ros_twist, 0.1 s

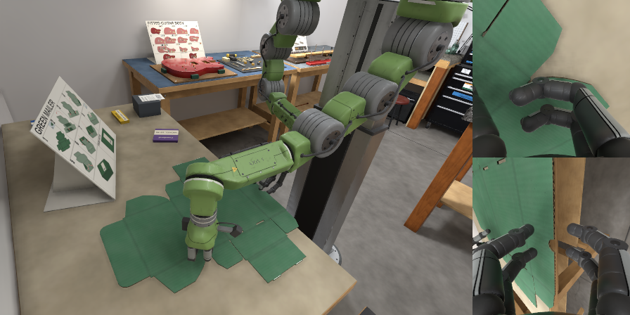R 313 -4 10, 68 -1 -73, -73 1 -68, 42, tips 19 -29 147, 18 29 147, -18 29 147, -18 -29 146. L 644 135 11, 0 0 -100, 70 71 0, 62, tips 18 -25 95, 18 -103 128, -18 -103 128, -18 -22 98. Base. Camera 869 490 611, -54 -63 -56, -80 59 9

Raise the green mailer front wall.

right_twist: {linear: {x: 0.091, y: -0.004, z: 0.005}, angular: {x: 0.00, y: -0.10, z: -0.01}}
right_gripper: {position: 0.042}
right_thumb: {thumb_x: 0.000, thumb_y: 0.000, thumb_z: 0.000}
right_index: {index_x: 0.000, index_y: 0.000, index_z: 0.000}
right_middle: {middle_x: 0.000, middle_y: 0.000, middle_z: 0.000}
right_ring: {ring_x: 0.000, ring_y: 0.000, ring_z: 0.000}
left_twist: {linear: {x: -0.004, y: -0.005, z: -0.049}, angular: {x: 0.00, y: 0.00, z: 0.00}}
left_gripper: {position: 0.062}
left_thumb: {thumb_x: 0.000, thumb_y: 0.000, thumb_z: 0.000}
left_index: {index_x: 0.000, index_y: 0.000, index_z: 0.000}
left_middle: {middle_x: 0.000, middle_y: 0.000, middle_z: 0.000}
left_ring: {ring_x: 0.000, ring_y: 0.000, ring_z: 0.000}
cmd_vel: {linear: {x: 0.000, y: 0.000}, angular: {z: 0.00}}
